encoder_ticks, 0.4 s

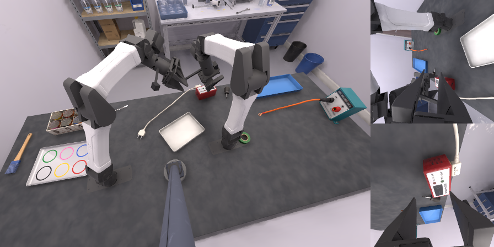R joints 9 12 93 75 115 95, 390 -283 112, 7 -43 -90, 100 8 4, 75. L joints 43 36 51 65 37 34, 290 -126 238, -34 -78 -52, 21 48 -85, 33. Camera -97 -19 628, 47 -14 -87, -28 -96 0
2147,2179,3111,2902,3362,3126,75,2542,2459,2623,2783,2464,2437,33

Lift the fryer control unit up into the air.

2126,2242,3087,2873,3350,3094,75,2542,2459,2623,2783,2464,2437,33
